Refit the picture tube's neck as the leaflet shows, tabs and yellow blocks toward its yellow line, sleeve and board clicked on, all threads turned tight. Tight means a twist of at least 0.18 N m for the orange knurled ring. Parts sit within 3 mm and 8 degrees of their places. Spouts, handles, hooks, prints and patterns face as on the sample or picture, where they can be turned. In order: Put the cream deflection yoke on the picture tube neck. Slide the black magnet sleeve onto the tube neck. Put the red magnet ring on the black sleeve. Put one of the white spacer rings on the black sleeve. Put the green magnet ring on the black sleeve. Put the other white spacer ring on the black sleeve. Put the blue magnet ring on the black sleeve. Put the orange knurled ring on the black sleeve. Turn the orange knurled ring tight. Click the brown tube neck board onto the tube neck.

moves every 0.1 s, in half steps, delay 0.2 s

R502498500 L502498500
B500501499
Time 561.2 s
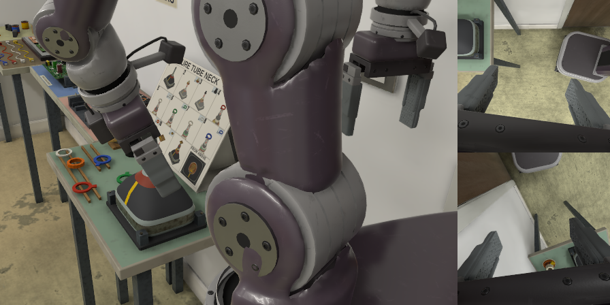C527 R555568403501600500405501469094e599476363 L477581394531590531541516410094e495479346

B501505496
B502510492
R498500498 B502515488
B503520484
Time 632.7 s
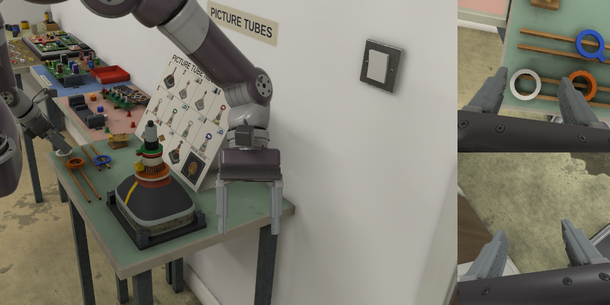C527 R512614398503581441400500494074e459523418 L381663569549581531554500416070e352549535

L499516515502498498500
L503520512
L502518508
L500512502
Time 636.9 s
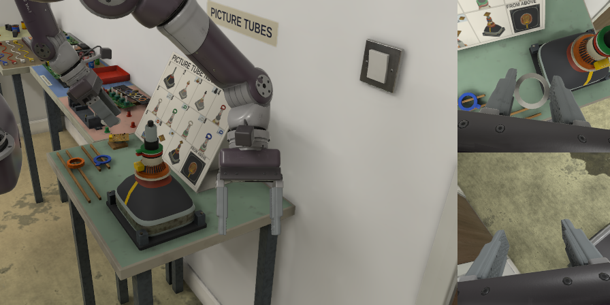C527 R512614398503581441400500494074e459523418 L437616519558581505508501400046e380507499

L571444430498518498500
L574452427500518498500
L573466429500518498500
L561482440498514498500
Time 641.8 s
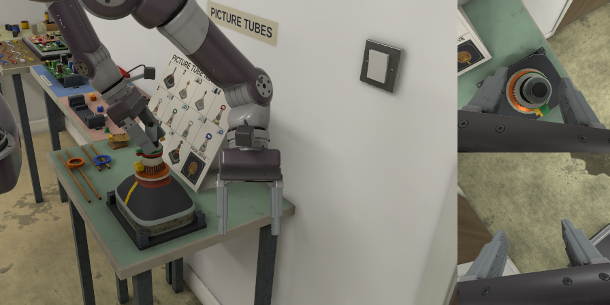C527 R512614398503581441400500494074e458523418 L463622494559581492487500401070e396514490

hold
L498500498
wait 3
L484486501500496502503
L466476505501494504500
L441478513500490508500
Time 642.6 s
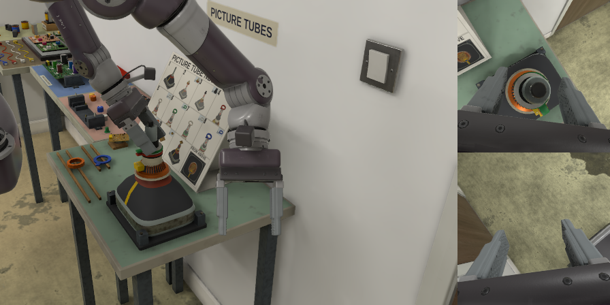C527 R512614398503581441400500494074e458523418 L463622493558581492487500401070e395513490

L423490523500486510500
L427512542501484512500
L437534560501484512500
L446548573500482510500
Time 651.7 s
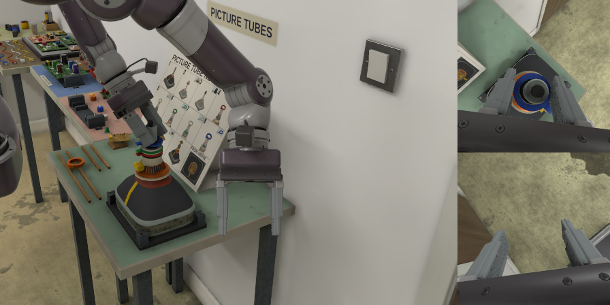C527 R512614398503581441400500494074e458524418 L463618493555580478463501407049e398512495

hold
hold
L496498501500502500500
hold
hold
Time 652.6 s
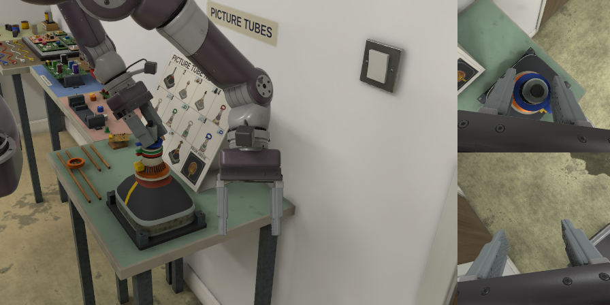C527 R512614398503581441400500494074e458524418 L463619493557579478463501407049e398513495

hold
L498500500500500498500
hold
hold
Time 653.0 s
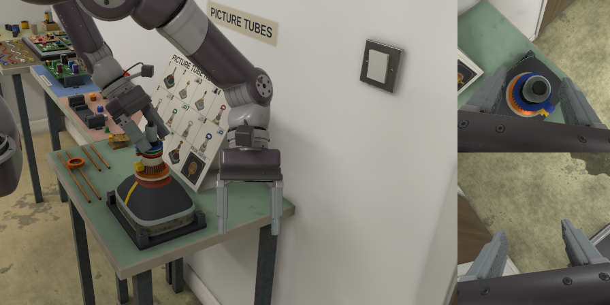C527 R512614398503581441400500494074e458524418 L463620493560576476463500407073e397515496

hold
L483486506500498500500
L466476513500496500500
L442478525500492500500
L422490537500488502500e458476515
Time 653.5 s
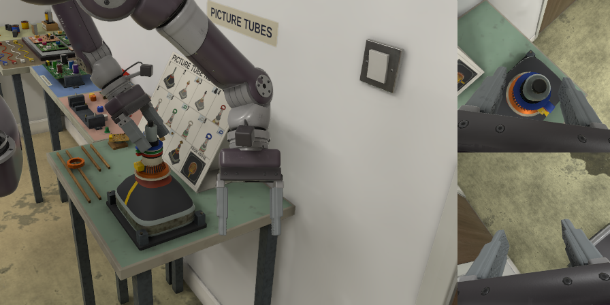C527 R512614398503581441400499494074e458524418 L461619494560576477464501407073e394513496

L419514550500488502500
L425538561499488504500
L428552565499488504500
L430554564500486502500
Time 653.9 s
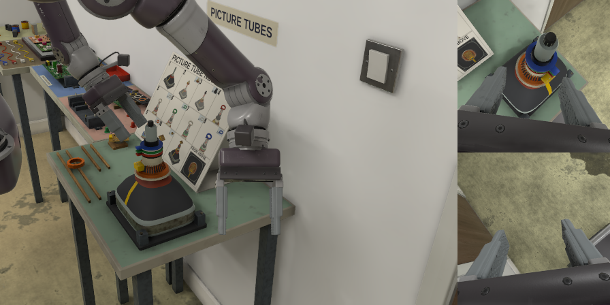C527 R511614398503581441400499494074e459523418 L445619503561577482471500404073e387512502

L429556562500486502500
L430554564503486503500
L430556564503486503500
L432556564501486504500
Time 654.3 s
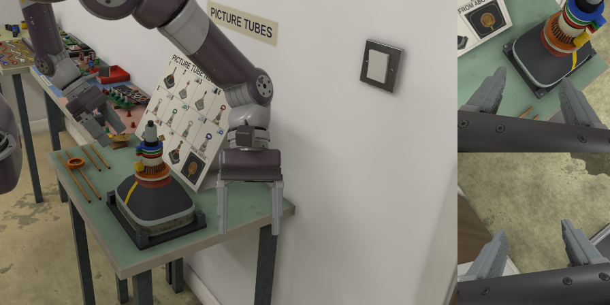C527 R512614398503581441400500494074e458523418 L430631517562578487481499402073e382521513

L432556566501488504500
L430556566501488504500
L430554564501486504500
L430554564503486503500
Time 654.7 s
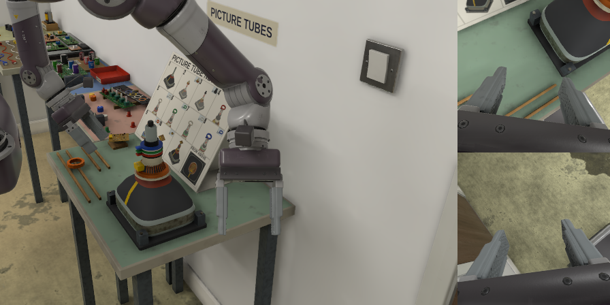C527 R512614398503581441400500494074e458523418 L416644532561579493490499401073e373532526

L432554564503486503500
L433554561501486504500
L447542550500490502500
L461530537502492502500
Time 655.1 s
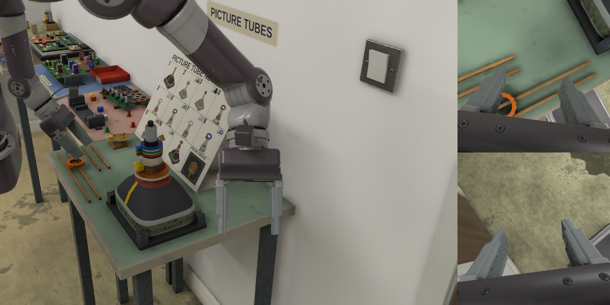C527 R512614398503581441400500494074e458523418 L401656546560580499500499400073e362543535

L479516519
L493504504
hold
hold
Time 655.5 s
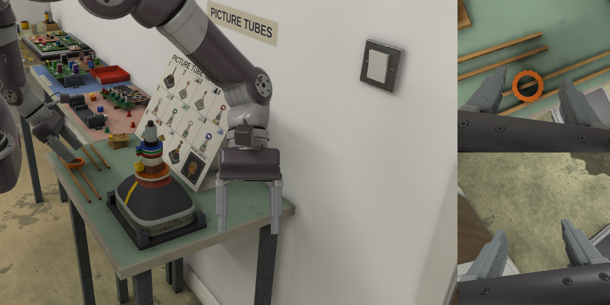C527 R512614398503581441400500494074e458523418 L394661552559580502504500400073e358547538

hold
hold
L500498500
L502498500
hold
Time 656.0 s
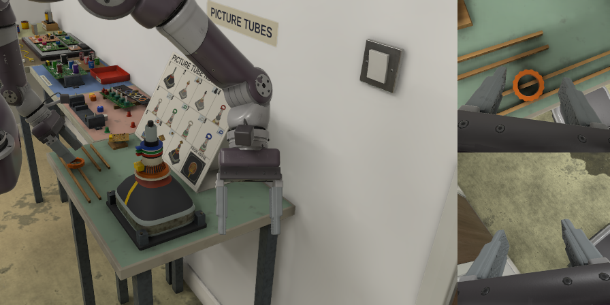C527 R512614398503581441400500494074e458523418 L394661552559581503504500400073e358547537

hold
hold
L500512502
L503526505
L505528505
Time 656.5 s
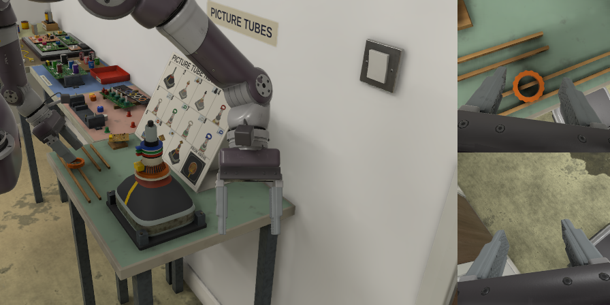C527 R512614398503581441400500494074e458523418 L394662552559581503504500400073e359548538

L505524503500498500500
L502514500
hold
hold
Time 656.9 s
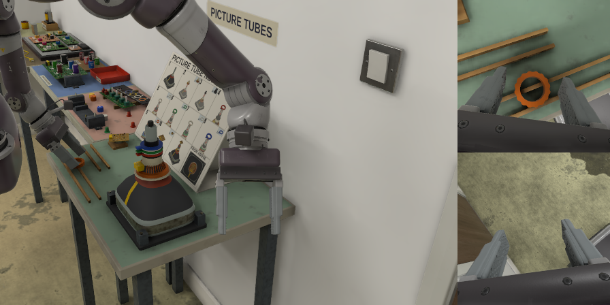C527 R512614398503581441400500494074e458523418 L396668553559581503505500400073e360554539

L500498498500500502460
L500498498500500500460
L498498498500500500460
L498498500500500500490
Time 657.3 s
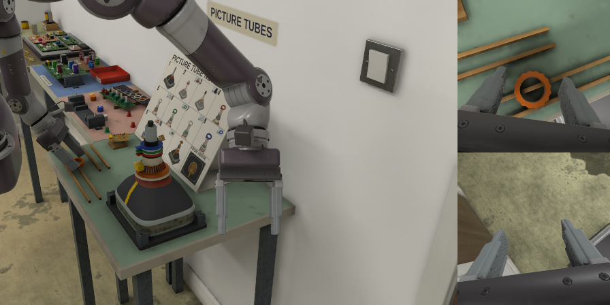C527 R512614398503581441400500494074e458523418 L396668553559581503505500400050e360553539

L500498498500500500490
L500498498500500500490
hold
hold
L500478498
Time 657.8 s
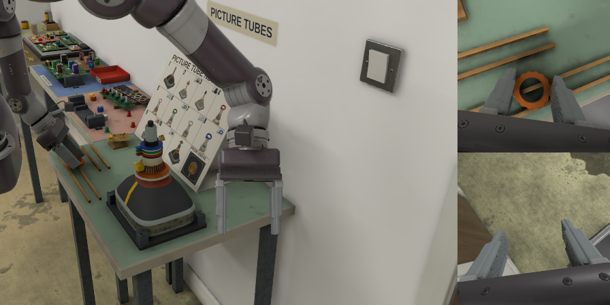C527 R512614398503581441400500494074e458523418 L396668553559581503505500400049e360553539

L505456493500502500500
L524442477500504500500
L543432460500506500500
L554430447500506500500
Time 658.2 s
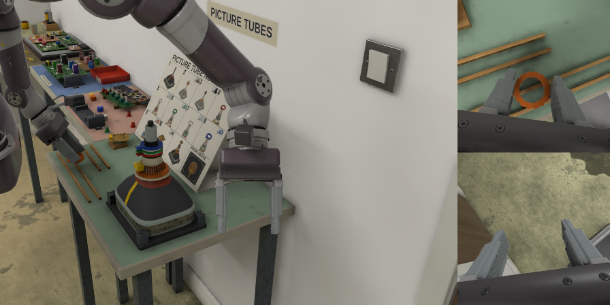C527 R512614398503581441400500494074e458523418 L398660552558581502504500400049e362545536

L561432442500506498500
L563434441500506498500
L563434441498506498500
L561434442498506498500
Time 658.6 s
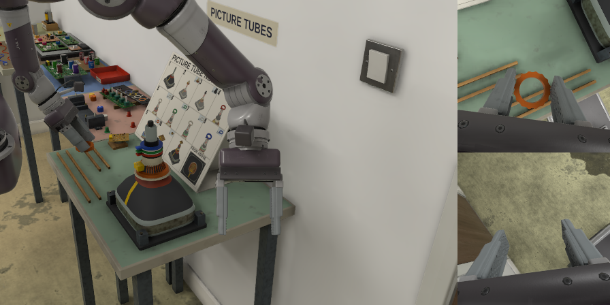C527 R512614398503581441400500494074e458523418 L411645540558581501500501400049e371531526

L563432441498506498500
L564434443500506498500
L564434443500506498500
L563434441498506498500
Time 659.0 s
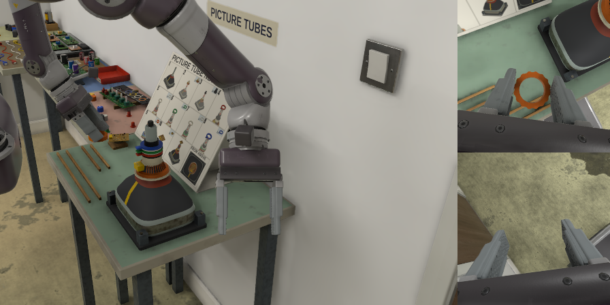C527 R512614398503581441400500494074e458523418 L425631528558581499497501400049e379518513

L563434441498506498500
L564434443500506498500
L564432443500506498500
L564434443498506500500
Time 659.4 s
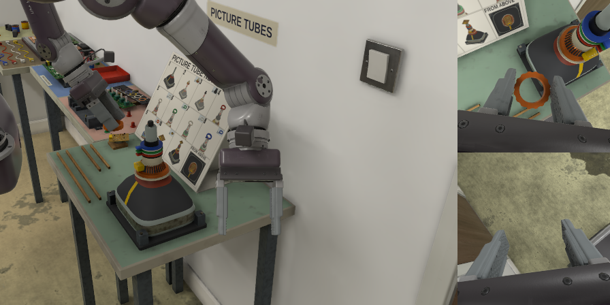C527 R512614398503581441400500494074e458523418 L439617515558581496493500400049e382507501

L566436443498506500500
L569448438500506498500
L571464438500506498500
L559480449
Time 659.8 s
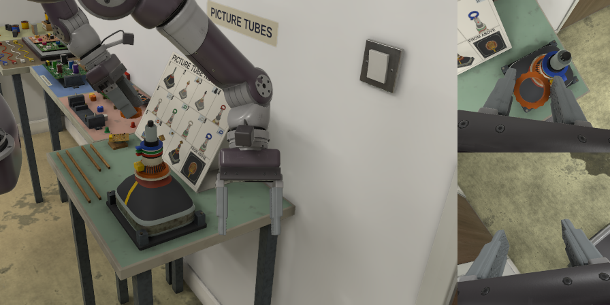C527 R512614398503581441400500494074e458523418 L453604502558581494489500401049e385499493

L539494463
L520498479500502498500
hold
hold
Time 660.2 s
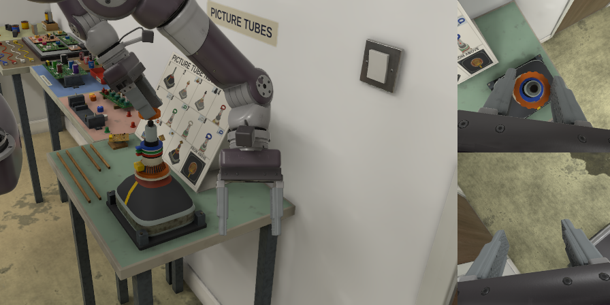C527 R512614398503581441400500494074e458523418 L463602494558581493487500401049e390499489

hold
hold
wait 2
L496500501
hold
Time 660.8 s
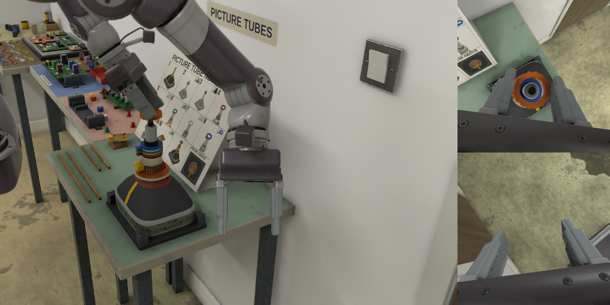C527 R512614398503581441400500494074e458523418 L463602494558581492487500401049e390499489

hold
hold
L498510500501500504500
L500526498500500510500
L500540498501500514500
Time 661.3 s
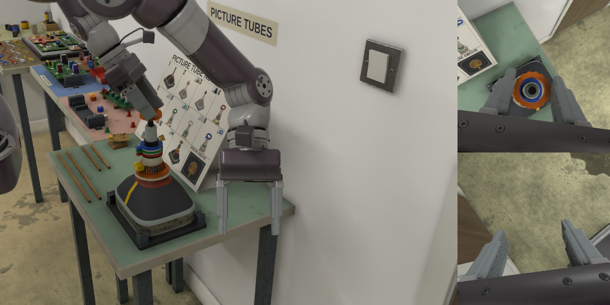C527 R512614398503581441400500494074e458523418 L463603494557582492487500401049e391499489

L502546498503500514500
L500540498503500512500
L498532500502500510500
L498520500501500506500
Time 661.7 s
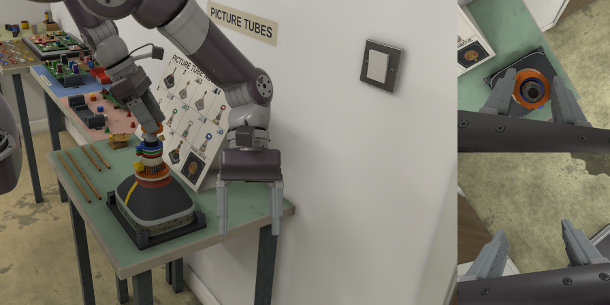C527 R512614398503581441400500494074e458523418 L464613493548587493487500401049e400503490

L498510500
L494506501
L490506500500500498500
L492506500497500488500
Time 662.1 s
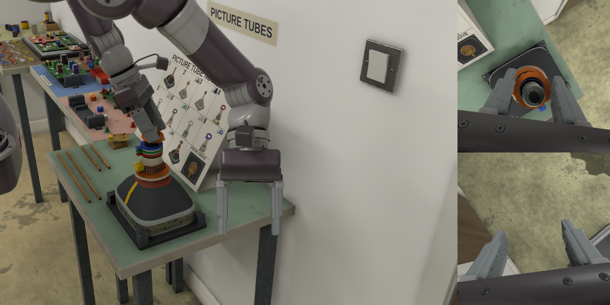C527 R512614398503581441400500494074e458523418 L463616494546589494487500401049e402505490

L496506501497500478500
L496502501498500482500
hold
hold
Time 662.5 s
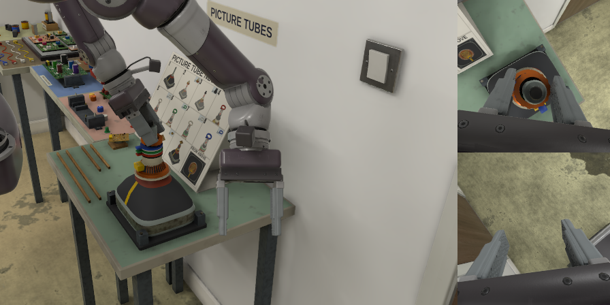C527 R512614398503581441400500494074e458523418 L463617494555583493487500401049e395511490

hold
L498502500499500496500
L496502501498500492524
hold
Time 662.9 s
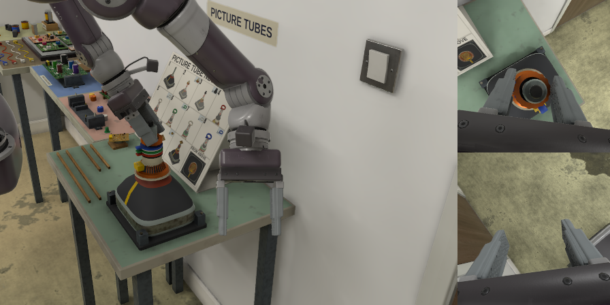C527 R512614398503581441400499494074e458523418 L463618493556582492487500401049e394512490

hold
L500500500502500500500
hold
hold
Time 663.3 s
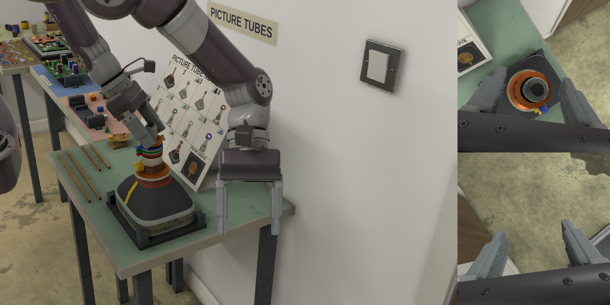C527 R512614398503581441400500494074e458523418 L463618494558581492487500401073e393513490

L496498501
L496498501
hold
hold
L500494498494504499500
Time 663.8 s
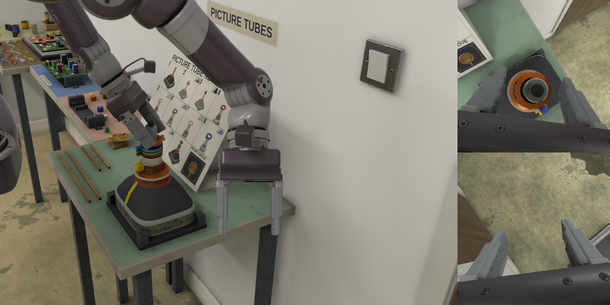C527 R512614398503581441400500494074e458523418 L463618494558581492487500401073e393513490

L499490496487508499500
L499488494482512500500
L498488492476516503500
L496490491476518513500
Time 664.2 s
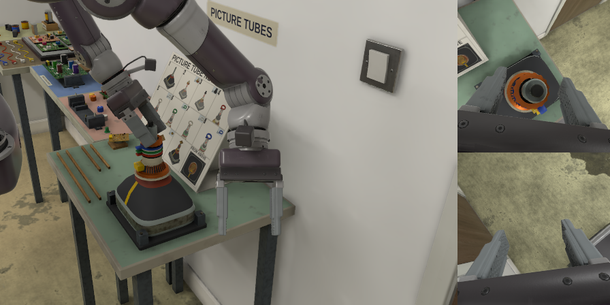C527 R512614398503581441400500494074e458523418 L463617493558580483481492402073e396511493

L494492491480516521500
L493494495487514527500
L491496498494512530500
L489498498503508532500
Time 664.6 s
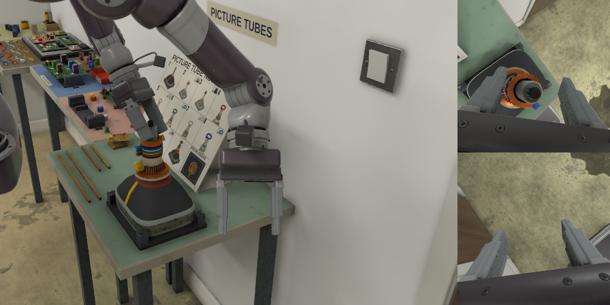C527 R512614398503581441400500494074e458523418 L462615491543583465472475407073e405507500

L490502500509504533500
L493504504515500532500
L493506506518496529500
L493508506523494524500
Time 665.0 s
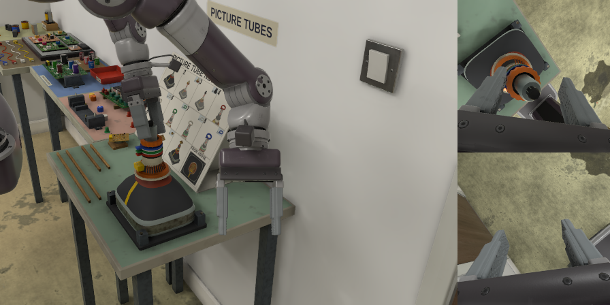C527 R512614398503581441400500494074e458523418 L461616491520593468476473407073e411506498

L493510506527492521500
L495510507528492518500
L496510509528490515500
L497506507522492509500
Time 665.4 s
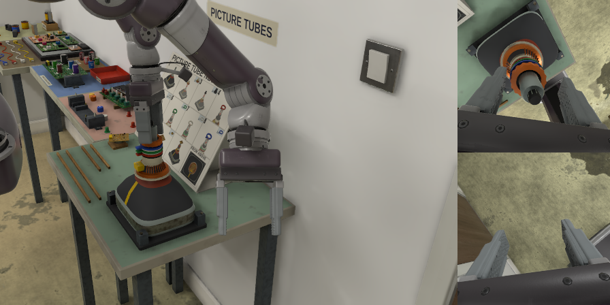C527 R512614398503581441400500494074e458523418 L460618493505599487485488402073e415507492

L497502505515494505500
L497500503509496502500
hold
hold
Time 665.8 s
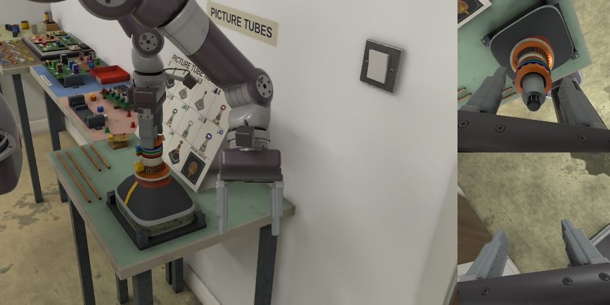C527 R512614398503581441400500494074e458523418 L460619494500600499490499401073e417508488

L498498500500500500472
hold
hold
L496500501
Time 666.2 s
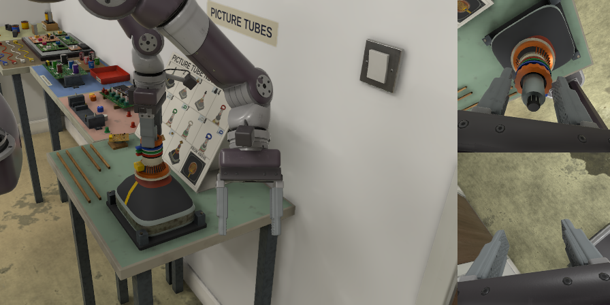C527 R512614398503581441400500494074e458523418 L460619494500600500490500401049e417508488

L496500501500508500500
L496500501500546500495
L496500501500588500500
L496500501500606500500
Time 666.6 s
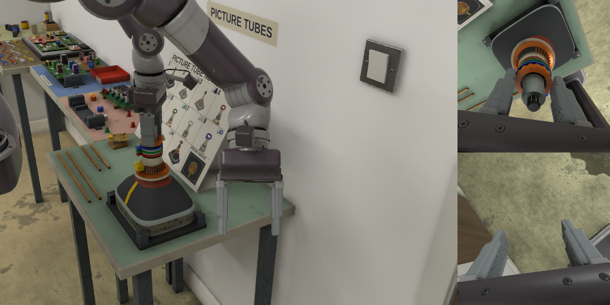C527 R512614398503581441400500494074e458523418 L460619494500600500475500403049e417508488

L496500501498608498500
L496500501498608498500
L497500503500610500500
L497500503500608500500
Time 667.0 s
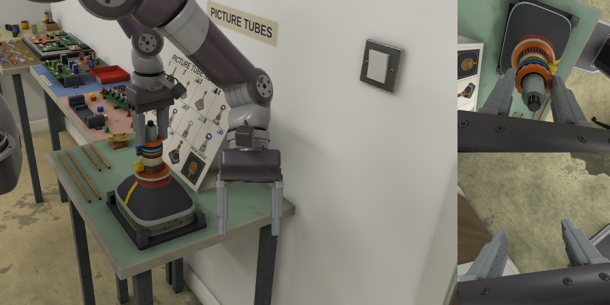C527 R512614398503581441400500494074e458523418 L460619494500600500412500452049e417508488

L498500502498608500500
L498500502498610500500
L498500502500610500500
L501500504500610500500
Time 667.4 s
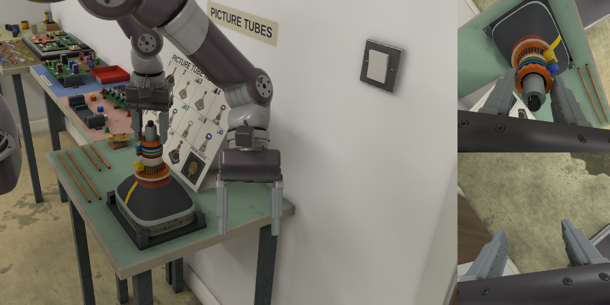C527 R512614398503581441400500494074e458523418 L460619494500600500405500533049e417508488

L501500504498608500500
L500500502500608498500
L500500502500610498500
L502500502498610498500
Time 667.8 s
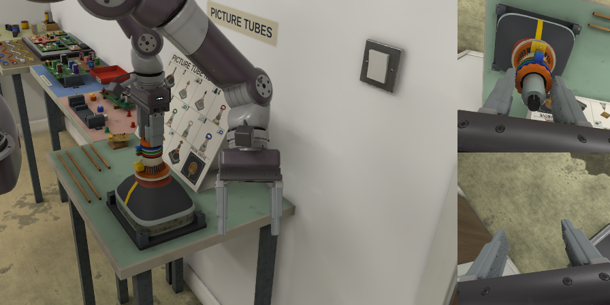C527 R512614398503581441400500494074e458523418 L459619494500600500460500592049e417508488

L502500502498610498500
L502500502498610498500
L502500500498610498500
L502500500496608499500
